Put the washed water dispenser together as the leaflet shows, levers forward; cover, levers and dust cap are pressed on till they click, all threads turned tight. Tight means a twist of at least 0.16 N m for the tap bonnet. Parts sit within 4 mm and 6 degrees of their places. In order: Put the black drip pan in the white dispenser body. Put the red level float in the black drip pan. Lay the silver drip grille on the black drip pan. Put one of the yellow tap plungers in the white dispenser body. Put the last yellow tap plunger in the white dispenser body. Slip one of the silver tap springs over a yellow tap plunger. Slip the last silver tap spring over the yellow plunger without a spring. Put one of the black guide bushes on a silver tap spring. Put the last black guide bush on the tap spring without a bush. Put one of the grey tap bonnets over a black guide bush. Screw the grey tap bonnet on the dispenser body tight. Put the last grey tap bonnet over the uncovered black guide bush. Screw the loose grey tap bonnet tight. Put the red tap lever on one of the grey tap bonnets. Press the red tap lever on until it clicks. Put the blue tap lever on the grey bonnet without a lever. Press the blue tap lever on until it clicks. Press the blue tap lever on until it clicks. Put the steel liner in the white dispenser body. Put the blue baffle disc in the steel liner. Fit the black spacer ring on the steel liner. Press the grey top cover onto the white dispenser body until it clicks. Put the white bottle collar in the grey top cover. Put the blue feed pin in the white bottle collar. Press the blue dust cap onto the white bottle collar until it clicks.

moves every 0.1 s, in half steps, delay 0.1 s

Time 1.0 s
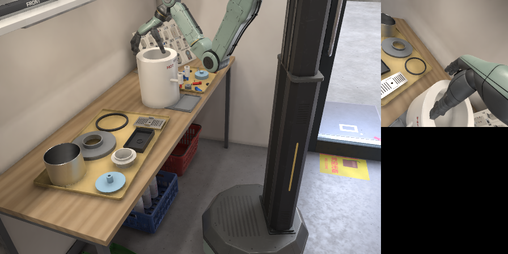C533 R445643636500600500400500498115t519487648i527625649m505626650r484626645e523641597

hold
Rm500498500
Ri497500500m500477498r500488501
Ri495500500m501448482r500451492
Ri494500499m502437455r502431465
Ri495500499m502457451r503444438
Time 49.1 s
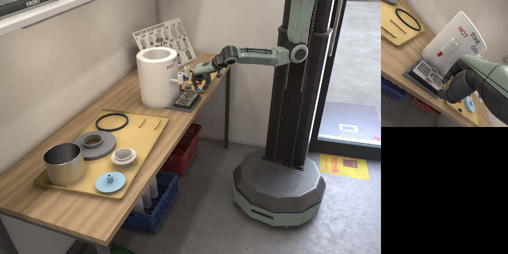C533 R508694643491596525408482536009t519536648i521576650m508553590r487548580e624652642

R508470584498486492500
R486476584498486492500
R470480581498486492500
R458484585498484492500
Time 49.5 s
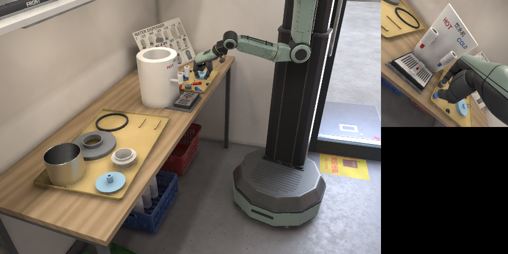C533 R508688661494598520404488525009t519536648i521576650m508553590r487548580e628651642

R442484592498482490500
R428488590498484490500
R416496584498484492500
R410508568500488494500
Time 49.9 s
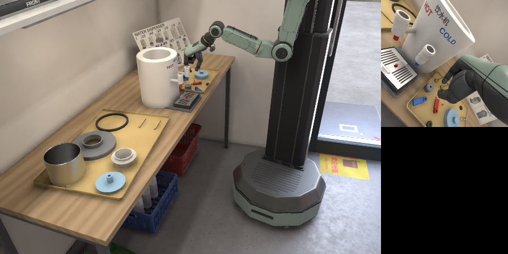C533 R497686678498598518401495514009t519536648i521576650m508553590r487548580e609651645

R411518548
R427524528
R446530511
R470532501
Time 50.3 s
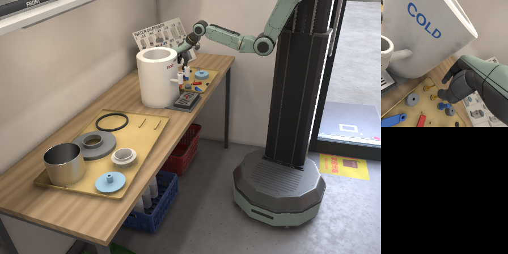C533 R477690691501599517400499509009t519536648i521576650m508553590r487548580e588645654

R488532496
R500524496
hold
R502502498
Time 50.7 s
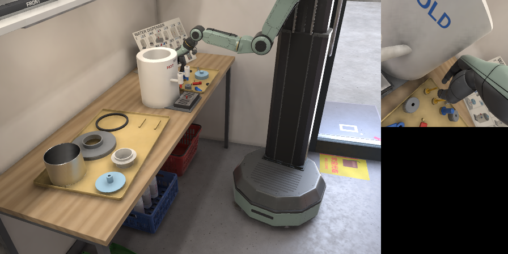C533 R474696691500599517400499509009t519536648i521576650m508553590r487548580e585644654

hold
R500500498500498500500
hold
R500500500
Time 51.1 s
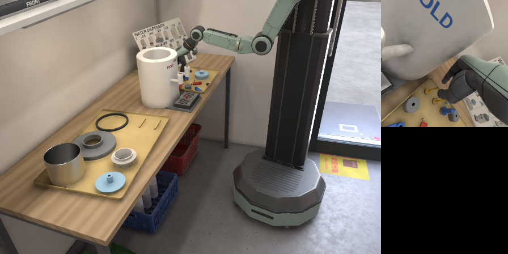C533 R474696691500598517400498508009t519536648i521576650m508553590r487548580e586645654

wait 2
R502512498
R504524496500502500500
R504528496
R502522498
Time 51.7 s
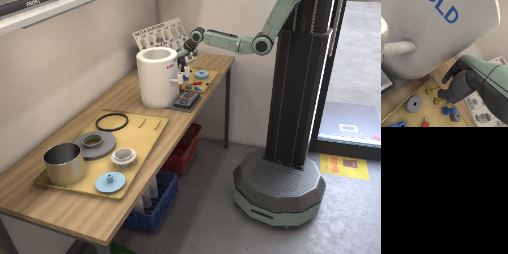C533 R475698690500599517400498508009t519536648i521576650m508553590r487548580e586645654

R500520498
R500516498
hold
R500502500
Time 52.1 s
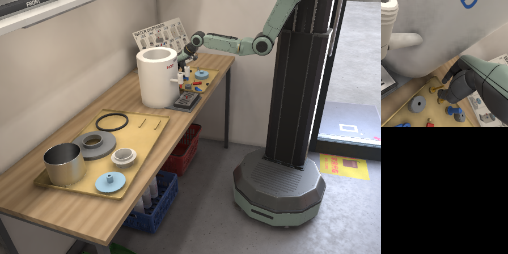C533 R475703690500598517400498509009t519536648i521576650m508553590r487548580e587645654

hold
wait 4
Rt500503500i500497500
Rt500504500i500496500
Rt500504500i500496500
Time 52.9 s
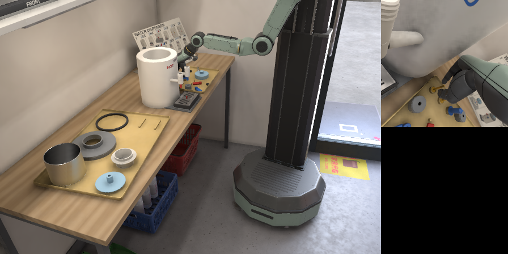C533 R475703690500598517400498509007t519538648i521575650m508553590r487548580e587645654

Rt500504500i501495500
Rt500504500i501495500
Rt500504500i501495500
Rt500504500i500495500
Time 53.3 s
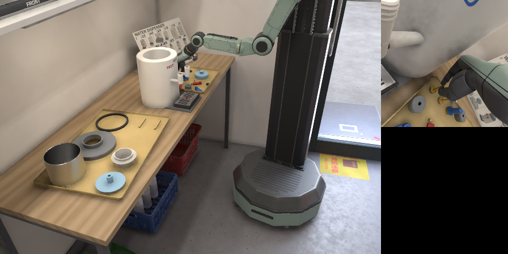C533 R475703690500598517400498509000t520543649i522569650m508553590r487548580e587645654

Rt500504500i500495500
Rt500501499i500498499
Rt501505498i501495498m500500498r500500498
Rt501509497i501492497m500499496r500500496
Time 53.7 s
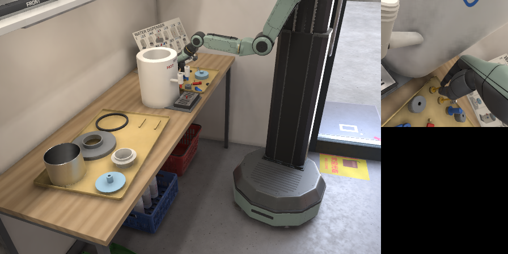C533 R475703690500598517400498509000t519544649i522566650m508553590r487548580e587645654

hold
R500490500m500500496r500500496
R500476500i502492497m500500496r500500497
R502466500m500500496r500500497
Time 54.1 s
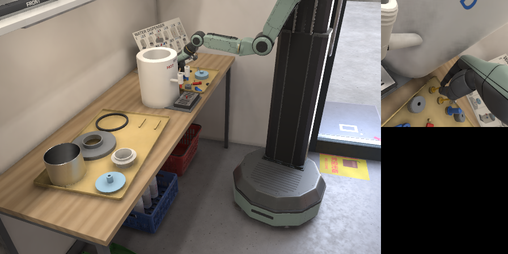C533 R475702690500598517400498509000t519545648i522566650m508552585r487548574e587645654

R502462500i501492497m500500496r500501497
R514458500
R534450499m500500496r500501497
R562446492500494500500
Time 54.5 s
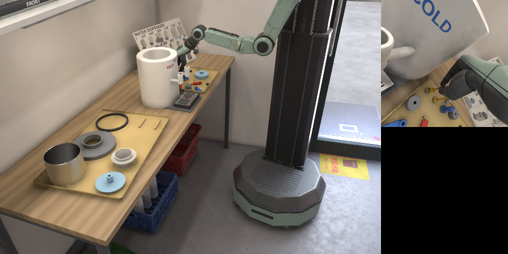C533 R477693690500598517400498509000t519545648i522565650m508552580r487549571e588645653

R588448482500484500500m500501497r500501498
R597448467500474498500
R595448451500468498500m500501498r500502498
R580444440498466498500
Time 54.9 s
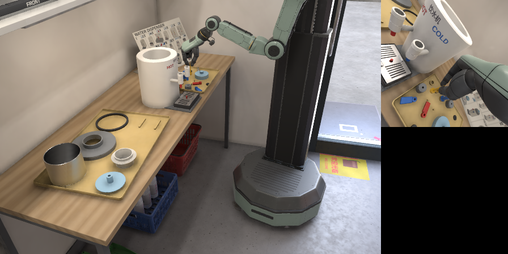C533 R496680684496598518400497494000t519545648i522565650m508553576r487550568e601649650

R564438428498462496500
R542432421500460496500
R518426415498460496500
R490422414498462496500
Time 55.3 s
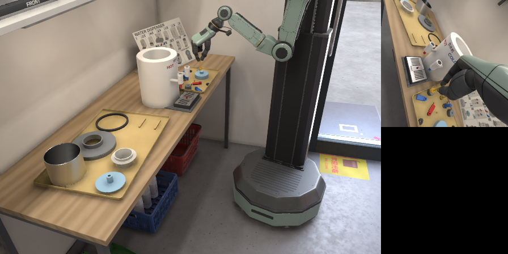C533 R508666668491598517406497466000t519545648i522565650m508554575r487552567e610651646

R466426417498464498500
R446434419498466498500
R430444422498470498500
R424462424498480498500
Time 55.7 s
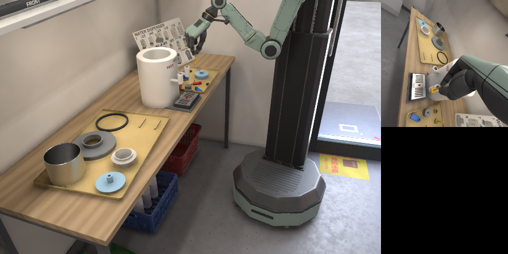C533 R501652652488598515417498445000t519545648i522565650m508554575r487552567e596648648

R426482428
R438502438
R457514451498498502500
R475524471
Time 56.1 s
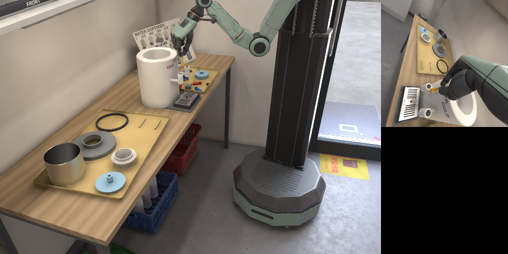C533 R484648635489599513422500438000t519545648i522565650m508554575r487552567e580643646

R490528488
R498524498
hold
hold
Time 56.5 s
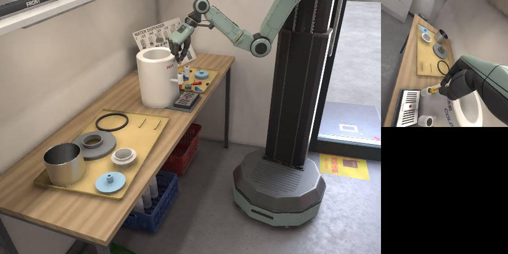C533 R482653633488598513422499437000t519545648i522565650m508554575r487552567e580643644

hold
hold
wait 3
R500502498498500500500
R498506498496500500500
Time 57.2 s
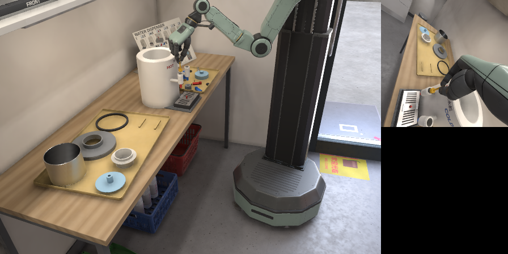C533 R482653633488598512422498437000t519545648i522565650m508554575r487552567e581643644

R498510500496500500500
R500510502
R500510500
R500510500
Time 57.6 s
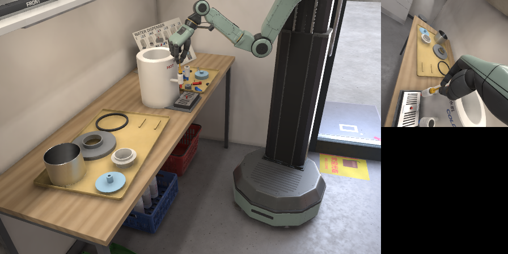C533 R482655632488599510422497437000t519545648i522565650m508554575r487552567e582644644

R500510500
R500510500
R500510500
R500512500t502508498
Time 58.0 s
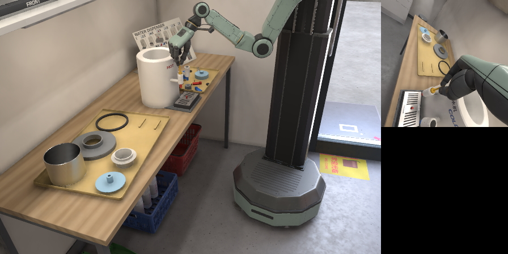C533 R481657632488599510422497437000t519545648i522565650m508554575r487552567e583644644

R500512500
R500510500
R500510500
R502510500
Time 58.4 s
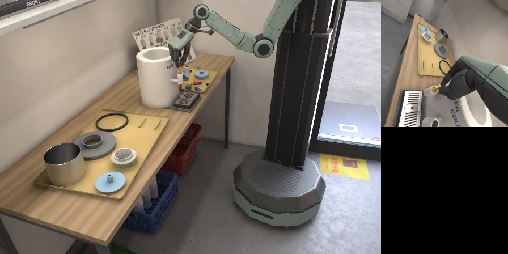C533 R481660632488599510422497437000t519545648i522565650m508554575r487552567e584645644

R502510500
R500510500
R500510500
R500510500
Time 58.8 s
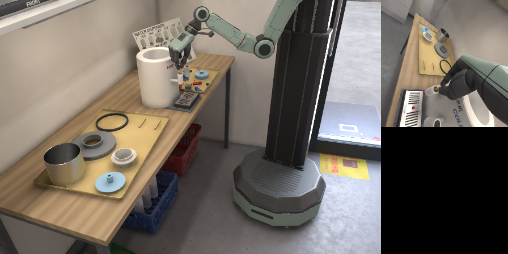C533 R482662632488599510422497437000t519545648i522565650m508554575r487552567e585645644

R500508500
hold
hold
R500502500t501504499i500496499
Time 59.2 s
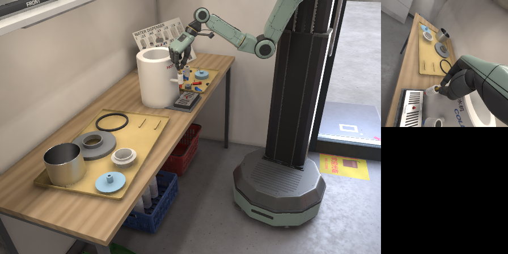C533 R482663632487599510422497437000t519545648i522565650m508554575r487552567e586645644

Rt500501500i500499500
R500500500t500499500i500501500
R500498500t500499500
R500486500t500499500i500501500
